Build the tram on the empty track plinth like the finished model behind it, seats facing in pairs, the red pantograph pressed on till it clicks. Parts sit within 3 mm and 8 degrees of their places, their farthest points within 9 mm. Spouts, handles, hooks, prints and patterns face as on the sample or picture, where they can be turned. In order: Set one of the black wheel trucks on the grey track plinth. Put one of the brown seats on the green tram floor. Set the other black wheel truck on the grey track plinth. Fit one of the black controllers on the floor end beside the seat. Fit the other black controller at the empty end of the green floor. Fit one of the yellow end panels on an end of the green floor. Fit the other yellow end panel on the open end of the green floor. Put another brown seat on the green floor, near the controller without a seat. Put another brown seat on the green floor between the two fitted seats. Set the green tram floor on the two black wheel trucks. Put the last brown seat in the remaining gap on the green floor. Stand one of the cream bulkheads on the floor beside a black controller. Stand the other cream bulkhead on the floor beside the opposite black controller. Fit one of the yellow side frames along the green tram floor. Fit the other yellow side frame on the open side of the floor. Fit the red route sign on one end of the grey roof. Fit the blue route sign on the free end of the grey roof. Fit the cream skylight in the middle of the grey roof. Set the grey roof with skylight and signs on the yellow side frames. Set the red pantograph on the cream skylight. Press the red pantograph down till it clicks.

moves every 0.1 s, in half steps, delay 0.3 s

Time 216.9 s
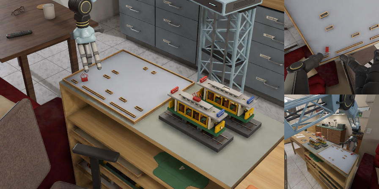C534 R431729676501600498533497406052t500461675i530624657m500536678r470624657e503607748

R500514500
R502506500
hold
hold
R498502500
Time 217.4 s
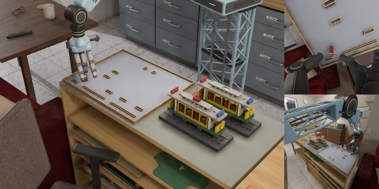C534 R424742679501600498535497406052t500461675i530624657m500536678r470624657e499616748

R498504500
R500506500
hold
hold
hold
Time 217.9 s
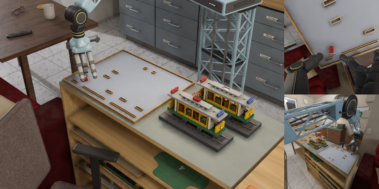C534 R424743679501600497535497406052t500461675i530624657m500536678r470624657e499617748

R500500502t500501500m500499500
R500504502t500504500m500496500
R500506500
R502508500t500504500m500496500
R502514500498500500500t500504500m500496500
R502522500t500504500m500496500
R500532500t500504500m500496500
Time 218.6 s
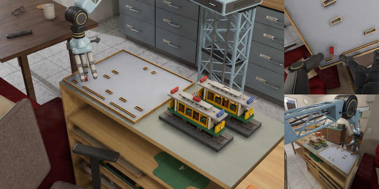C534 R424744679501600497535497406046t500464675i530624657m500533678r470624657e498617748

R500534500t500504500m500496500
R502534500t500504501m500496501
R500530500m500496501
R500524500t500504500m500495500
R500516502t500505500m500494500
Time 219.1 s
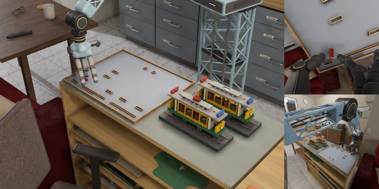C534 R424749679501600497535497406036t500469675i530624657m500528678r470624657e497621747

Rt500505500m500494500
R500502500t500505500m500494500
R500500500t500505500m500494500
Rt500505500m500494500
Rt500505500m500494500
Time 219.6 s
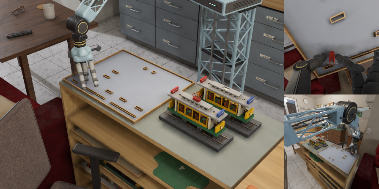C534 R424755679501600497535497406022t500475676i530624657m500520678r470624657e496624747

Rt500502499m500495498
Rt500507497i500495504m500487494r500495504
Rt500512495i500493506m500480490r500493506
Rt500514494i500492506m500479490r500492506
Rt500515494i500492506m500479490r500492506
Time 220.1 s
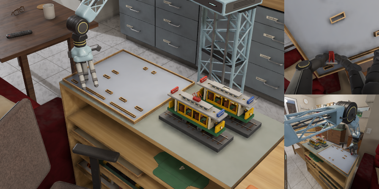C534 R424755679501600497535497406012t500479676i530624657m500515679r470624657e496624747

R500496500i500492506r500492506
R502478498i500492505r500492505
R508458496i500492505r500492505
R528438486500498500500i500492505r500492505
R554430477500494500500i500492505r500492505
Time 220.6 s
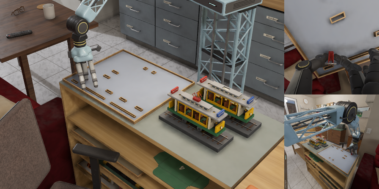C534 R424755679501600497535497406010t500480675i530613666m500513678r470613666e496624747

R580436463500484498500i500492504r500492504
R594450457500476498500i500492504r500492504
R601464453500466496500
R603472453498460496500
R603476453498458496500
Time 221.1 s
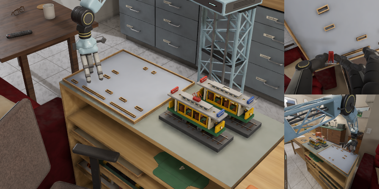C534 R434741675501600496540496408010t500480675i530601673m500513678r470601673e502610747

R603478453500458496500
R605478451500458494500
R605478451500458494500
R603478453500458494500
R605478451500458496500
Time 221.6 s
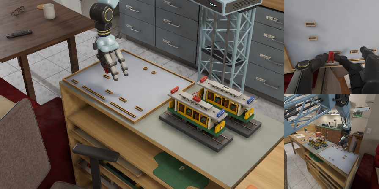C534 R460734662504600496568494427010t500480675i530596676m500513678r470596676e511600744

R605480451500460496500
R605478451500460496500
R603478453500458494500
R605478451502458494500
R605480451502458496500
